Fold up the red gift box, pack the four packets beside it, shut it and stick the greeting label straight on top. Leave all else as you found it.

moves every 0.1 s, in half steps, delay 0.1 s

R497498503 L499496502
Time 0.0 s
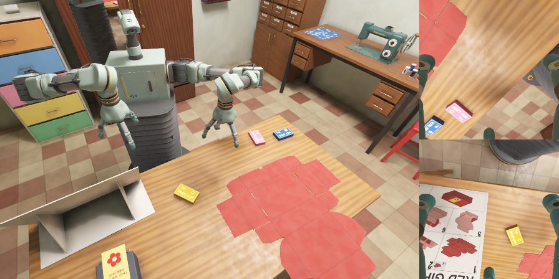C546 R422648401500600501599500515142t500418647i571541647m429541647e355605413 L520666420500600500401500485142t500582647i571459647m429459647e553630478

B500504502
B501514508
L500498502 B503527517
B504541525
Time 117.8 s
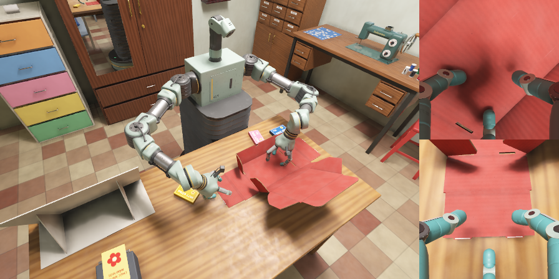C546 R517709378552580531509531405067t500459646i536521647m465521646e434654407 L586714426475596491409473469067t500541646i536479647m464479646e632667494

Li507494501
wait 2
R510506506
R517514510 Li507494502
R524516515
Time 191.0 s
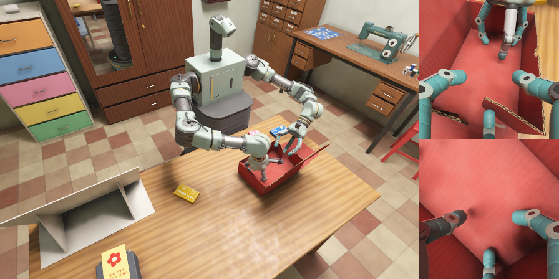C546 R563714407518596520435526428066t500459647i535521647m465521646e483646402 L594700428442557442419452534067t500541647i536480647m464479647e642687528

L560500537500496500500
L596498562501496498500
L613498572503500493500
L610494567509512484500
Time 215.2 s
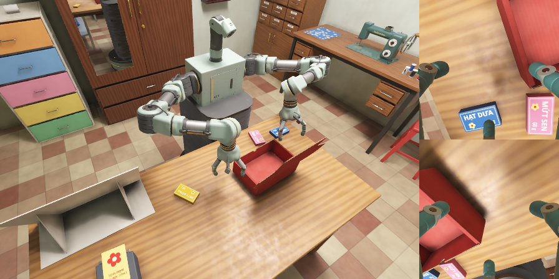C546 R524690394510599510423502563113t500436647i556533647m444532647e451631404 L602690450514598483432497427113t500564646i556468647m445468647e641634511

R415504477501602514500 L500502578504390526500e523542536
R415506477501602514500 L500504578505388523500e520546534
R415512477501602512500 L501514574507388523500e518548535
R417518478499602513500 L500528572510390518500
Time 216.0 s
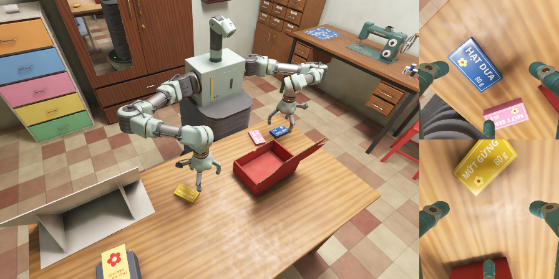C546 R496696385503600502527498596113t500436647i556533647m444532647e431636410 L602698474501600499545498411113t500564646i556468647m445468647e648649524

R408544474499536504500e447522527 L499530539
R428534480
R457520490 L499502506502500500500
hold
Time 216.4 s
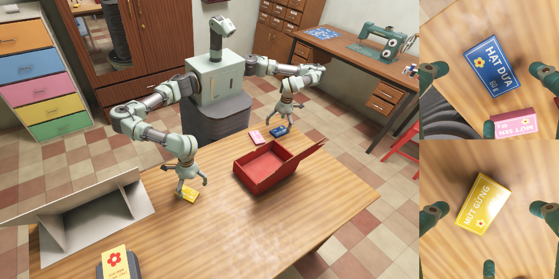C546 R482703381501600501547499588113t500436647i556532647m444532647e421641414 L601703481500600499552499414113t500564646i556468647m445468647e650655530

R496500501 L500498502
hold
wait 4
R501494504
hold
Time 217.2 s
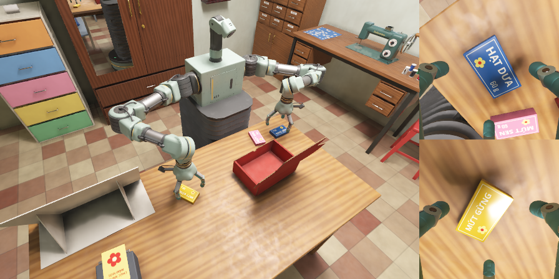C546 R481704380500600501547499588113t500436647i556532647m444532647e420641415 L601703481500600500551500414113t500564646i556468647m445468647e650655530

hold
hold
R500522502t500501500i499499500m501499500 L505524503t500499500i498501500m501501500
R502548501498500500500t500509500i492495500m509495500 L507550504t500491500i491505500m508505500
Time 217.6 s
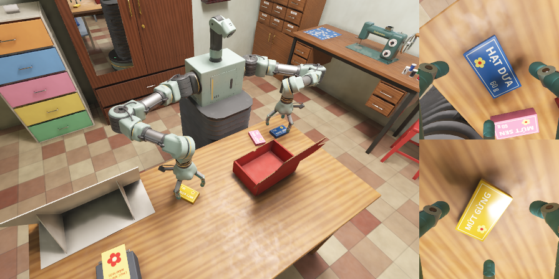C546 R481704380500600500547499588113t500436647i556532647m444532647e420641415 L601703481500600500551500414113t500564646i556468647m445468647e650655530

R502566501t500511500i490494500m510494500 L508570506t500489500i489506500m510506500
R502564501t500510500i490494500m510494500 L505568503t500490500i489506500m510506500
R502542501t500506500i490494500m510494500 L503546503t500494500i489506500m510506500
Rt500504500i490494500m510494500 Lt500496500i489506500m510506500
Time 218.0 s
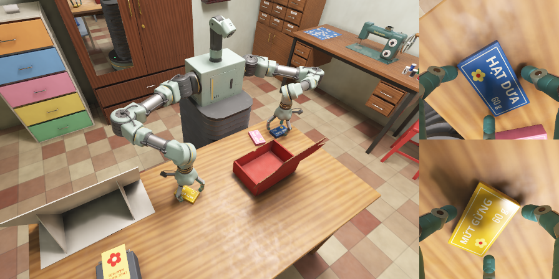C546 R481714380500600500547500588090t500447647i546526647m455526647e420645415 L602714481500600501551500414089t500553646i545474647m455474647e650660532

Rt500504500i491495500m504498500 Lt500496500i496502500m504502500
Rt500506500i496498500m504498500 Lt500494500i496503500m504502500
Rt500502500m501500500 Lt500498500i497502499m504502499
Rt500506499i492495498m509495498 Lt500492499i488507497m512507497
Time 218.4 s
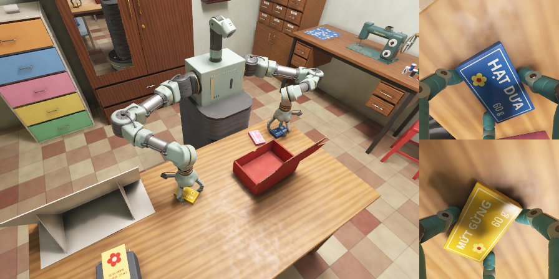C546 R481715380500600500547500588076t500451647i538522647m461523647e420646414 L603715481500600500551500414076t500549647i538478647m461477647e650662532

Rt500512498i483490496m517490496 Lt500485498i480512495m519512495
Rt500517497i479487494m521487494 Lt500482497i481512494m518513494
Rt500518497i485488495m515488495 Lt500478496i485513495m515513495
R499494502t500520497i491487497m509487497 L499496502t500481497i495512498m506512498
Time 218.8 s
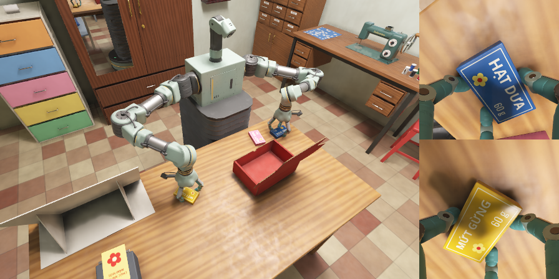C546 R481716380500600500547500588060t500451647i525520645m475520644e420646414 L603715481500600500551500414058t500549646i524480644m475481644e650662533

R499480502t500517498i501489500m499489500 L499480502t500484498i503511501m497510501
R500462502t500514498i506490501m494490501 L499462502t500487498i508509501m492508501
R500448502t500511499i507492501m493493501 L500448500t500490499i508507501m491506501
R500446502t500509499i508495501m492495501 L500450502t500491500i508504501m492504501
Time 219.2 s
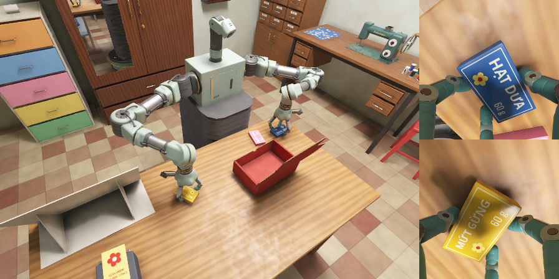C546 R481712380500600500547500588059t500451647i525519645m475519645e420645415 L602712481500600500552500414060t500550646i526481645m474481645e650661532

R500462502t500508499i508496501m493496501 L500464502t500491499
R500478502t500509499 Lt500487498i501508499m499508499
Rt500513498i500492498m500492499 Lt500482497i495511497m505511497
Rt500518497i494489497m505489497 Lt500481497i493512497m506512497
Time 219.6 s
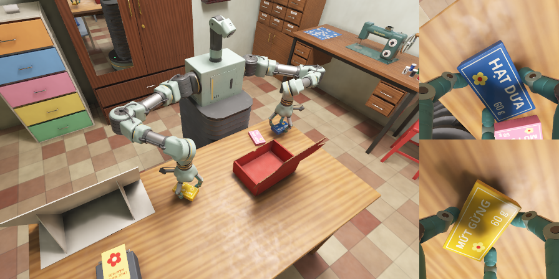C546 R481707380500600500547500588067t500450647i532520647m469520646e420643415 L603707481500600500551500414066t500549646i531481646m469480646e650657532

Rt500516498i488492496m511492496 Lt500484498i495512498
Ri489492497 Lm504511498
Ri490492497 L498488499498494500500t500485498i498511498m502510499
Rt500514498i496492498m505491498 L496474493498482500500t500486498i499510498m501510499
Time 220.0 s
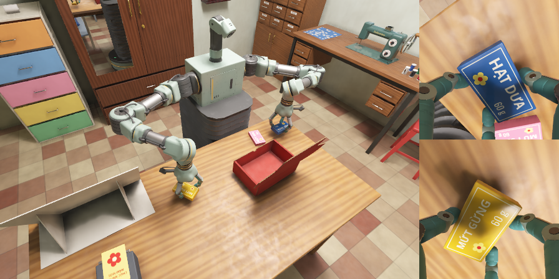C546 R481707380500600500547500588060t500451647i526520645m474520645e420643415 L603707481500600500552500414064t500550647i530482646m470482646e650657532

Rt500512499i502493500m499492500 L492448481500464500500i499509498m501509499
Rt500510499i505494501m495493501 L487424470500444500500t500487499i492505498m508505498
Rt500508499i507495501m494494501 L481416453500428500500i493505498
Rt500508499m493495500 L473428435500418500500m507505498
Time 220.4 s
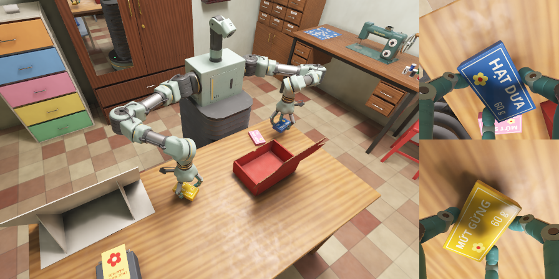C546 R481707380500600500547500588061t500451647i526520646m474520645e420643415 L601699477500600500569500427063t500549647i529481646m470481646e649654528

Rt500508499i506495500m494496500 L466452415500414500500i496507498m505508498
Rt500510499i501494499m499494499 L460474400500414500500t500489499i499507499m502508499
Rt500515498i494491498m506491498 L456488391500414500500t500490499i500506499m501508499
Rt500517498i487491496m513490496 L456496389500416500500m500508499
